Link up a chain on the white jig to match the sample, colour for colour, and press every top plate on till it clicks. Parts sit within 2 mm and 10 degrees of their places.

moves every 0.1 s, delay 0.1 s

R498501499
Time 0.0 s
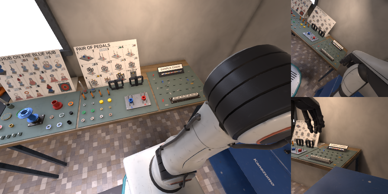C552 R620601318500600500466500594136t521485675i530648677m506649678r482650673l460647646e530533270

Ri499500500m500497500
R499500499i497500500m500473498r500485502l500497502
Ri494500500m501438479r501441491l502469509
Ri493500499m502425446r502417458l509424494
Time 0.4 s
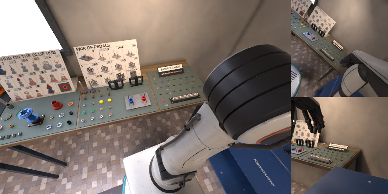C552 R620600318500600500466500594125t521485675i526648677m506614673r482624674l461637651e531533270

Rm503447440r503432425l510415454
Rm502479459r502471436l506448436
Rm501496485l501487452
Rm500499491r501500493l500502483
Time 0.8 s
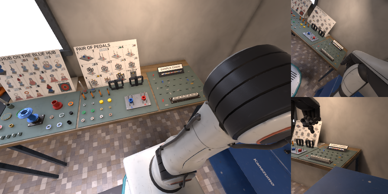C552 R620600318500600500466500594097t521484675i522643678m509562612r485557596l469553592e530533270

Rr501500498l501501496
Rl501500497 B497496500
Rl501500497 B490486500
B480474500
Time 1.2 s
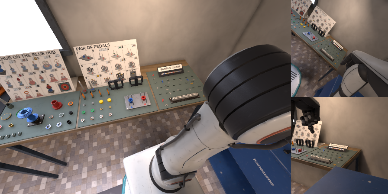C551 R623600324500600500465500594097t521484675i522643678m509562606r486557594l470554587e534532274

Rl500501498 B473464500
B469459499
B469459499
B473463500
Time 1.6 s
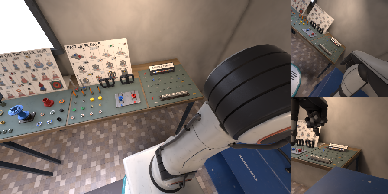C551 R626602318500600500465500594097t521484675i522643678m509562606r486557594l470555585e536534270

B480472500
B489484500
hold
hold
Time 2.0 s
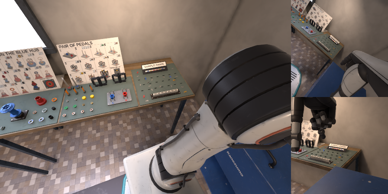C552 R619600323499600500465500594097t521484675i522643678m509562606r486557594l470555585e529532274

hold
hold
hold
hold
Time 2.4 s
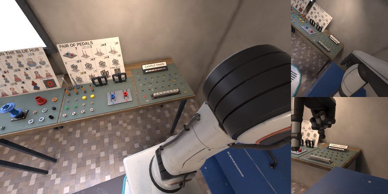C552 R619599322500600500464500593097t521484675i522643678m509562606r486557594l470555585e530531272

hold
R493501510t500505501i500496500
R487501521500501500500t500511501i500491500
R481501531500503500500t500514501i500492499
R478500537501504500500t500513500i500494498
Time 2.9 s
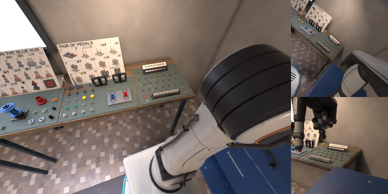C551 R612602328499600499466500594083t522493677i522634680m509561606r486557594l470555585e522534273

R476500542501504501500t500512500i500493499
R474500544501504501500t500513500i500489500
R473501545502505500500t500513500i500487500
R473500546502505500500t500512500i500487499
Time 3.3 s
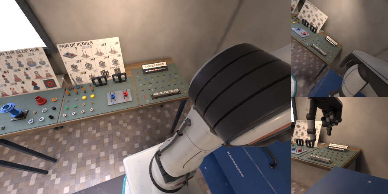C552 R606599346498600499471501596061t522510677i522623678m509561606r486557594l470555585e523531271

R473500547502505501500t500509498i499487491
R474501547503505501500t500509493i500488484
R474501546503505500500t500510485i502489482
R473501545503505500500t500507485i502490488
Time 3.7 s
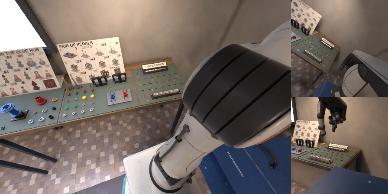C552 R595599366496600499478500598038t522524672i522604664m509561606r486557594l470555585e522531272

R473502546503504500500t500503492i502490495
R473503546502504500500t501506492i501491499
R473503545502505501500t502511494i501488500
R474502545503505501500t502510496i501495500
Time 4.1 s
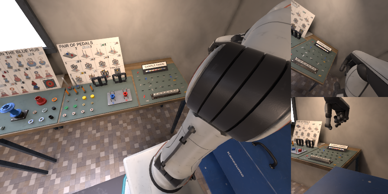C552 R584600386496600500484499599023t522533657i524592657m509561606r486557594l470555585e525531275

R476502541503505501500t502507499i501494500
R478503536502504500500t501506500
R483502528t500502500i500499500
R487502521502501500500t500503498i501493497m500501498r499500498l501500498
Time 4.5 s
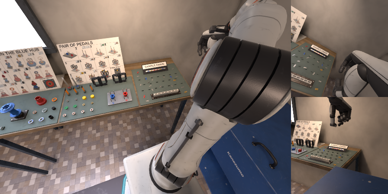C552 R575601403495600501490499600009t525543655i525585657m509561606r486557594l470555585e527532281

R493501510t499500500i500499500m500501500r499500500l501500500
R497501503t500504500
Rt500501500i499501500m500500501
Rt501509497i501492496m500500497r500501497l500501498
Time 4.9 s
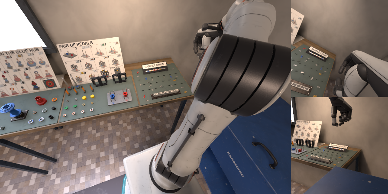C552 R573601407495600502491497600006t524546654i526584657m509562605r486557594l470555585e527532282

Rt500502500i500501500m500500501r500501500l500501500
Rt500501501m500500501l500500501
R498501498r500500501l500499501
R497501498
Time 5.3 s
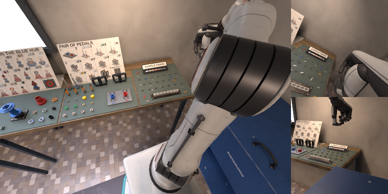C552 R573601407495600503491497600003t525549654i526584656m509562605r486558594l469556585e527532282

hold
Rl501500500
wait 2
R499502499
R499506499e509508511
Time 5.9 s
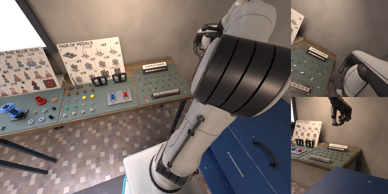C552 R572601407495600503491497600003t525548654i526585657m509562605r486557594l470555585e527532282

R498513499e508515511
R498518499e508521511
R499522499e509523511
R499527499e509523511
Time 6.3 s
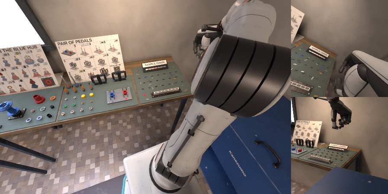C551 R571606407495600503492497600003t525548654i526585657m509562605r486557594l470555585e524536282

R499525499e509523511
R498521500e508523511
R498519499e508523511
R498521499e508523511
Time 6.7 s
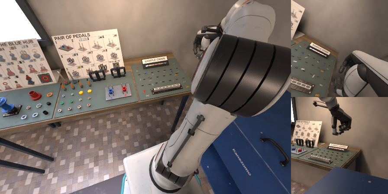C551 R576605409495600503492497600003t525548654i526585657m509562605r486557594l470555585e530534284

R499522499e508523511
R499520499e508523511
R499520499e508523510
R499520499e508523510
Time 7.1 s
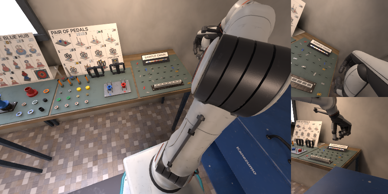C551 R577605407495600503493497600003t525548654i526585657m509562605r486557594l470555585e530534283

R499522499e508523510
R498521500e508523510
R498521500e508523510
R499520499e508523510
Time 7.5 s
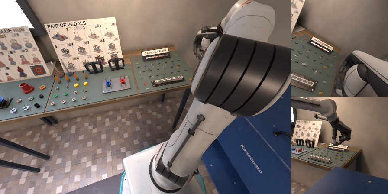C551 R576606407495600503493497600003t525548654i526585657m509562605r486557594l470555585e528535282

R499520499e508523510
R499517499e507523509
R498512499e507520509
R499506499e507512509
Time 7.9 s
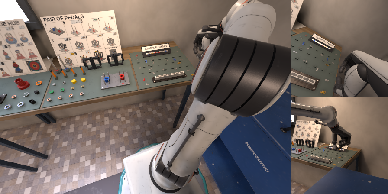C551 R575607407495600503493497600003t525548654i526585657m509562605r486557594l470555585e528537283

hold
hold
hold
hold
R487501495500501500500t500501500i500499500
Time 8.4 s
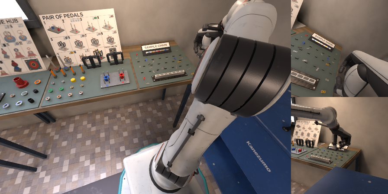C551 R575601404495600503492497600003t525548654i526585657m509562605r486557594l470555585e528532280

R475501490t500502499i500498499m500500499r500500499l500500499
R465500485500501500500t499500500i499500500m500500501r500499500l501500500
R460500482500502500500t500500501i499500500m500500501r500500501
R455501480t500500501r500500501
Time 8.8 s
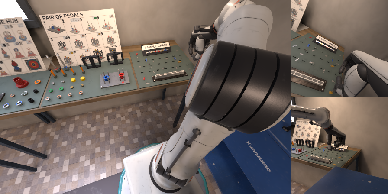C551 R562601399494600503495496600002t524549654i525584657m509562606r486557594l470555585e522531270

R453501480500502500500i500499500
R452501480
R451500479500501500500
R452501479499502500500
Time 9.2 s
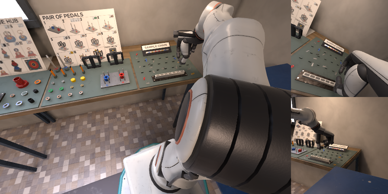C551 R542601390495600504497496600002t524550655i525584657m509562606r486557594l470555585e517532254

R452501480499502501500
R452504480499501501500
R454509480499501501500
R459521483499502501500
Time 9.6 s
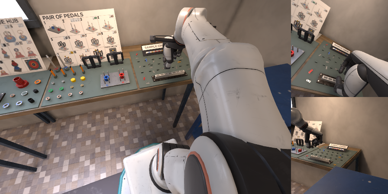C551 R522603382495600504500496600002t524550655i525584657m509562606r486557594l470555585e520535241

R471525488
R486516494
R495505499
R498501500
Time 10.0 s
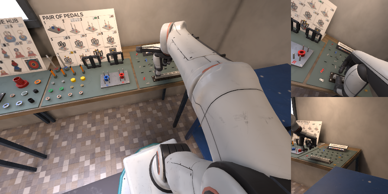C551 R515609379495600504502496600002t524550655i525584657m509562606r486557594l470555585e522536239

hold
R498502499
R495506498
R494506498
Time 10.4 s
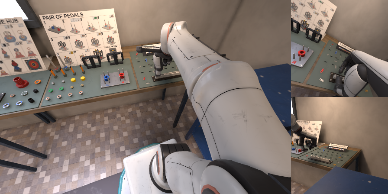C551 R514610379494600504501497600002t524550655i525584657m509562606r486557594l470555585e522536239

hold
Rm499500500
hold
Ri501500500
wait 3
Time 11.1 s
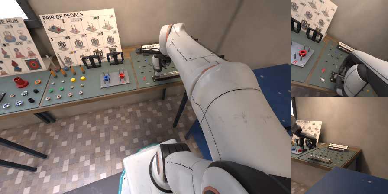C551 R514610379494600504501496600002t524550655i526584657m509562606r486557594l470555585e523536239

hold
hold
Ri499500500m501500500
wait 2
R498502499
R498502499500501499500
hold
R497501500500500500500
hold
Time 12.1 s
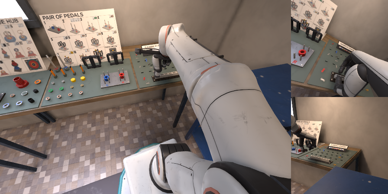C551 R514611379495600504502496600002t524550655i526584657m509562606r486557594l470555585e523536239

hold
R498501499t500499500
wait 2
R494507498500496500500
R490514497500492500500
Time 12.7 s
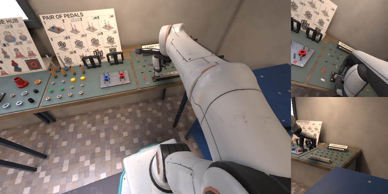C551 R514611379495600504501496600003t524549655i526584657m509562606r486557594l470555585e523536239

R487520496500489500500
R486523495500487500500
R485525496500485500500
R485525496500485500500
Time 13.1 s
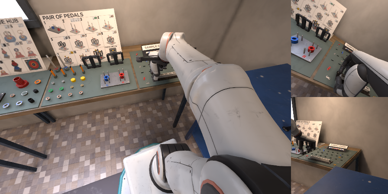C551 R509619377495600503483497599003t524549655i526584657m509562606r486557594l470555585e522535242

R489523497500489500500
R494520497500494501500
R496514498
R497510499
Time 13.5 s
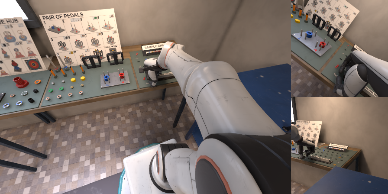C551 R506628376494600502469497595003t524549655i526584657m509562606r486557594l470555585e522534245

R498506499500500500500
R498505499
Rt500500501
Ri500501501
Rt500502501i500498501
R498501499t500504501i500496501
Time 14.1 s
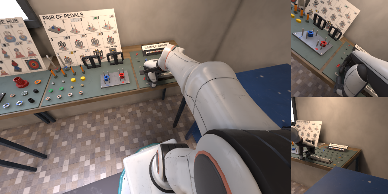C551 R505629376494600502469496595002t524549654i526584656m509562606r486557594l470555585e521534246

R498498498i500495500
Rt500504500i501495500
Rt500504500i501494500
R498500500t500504500
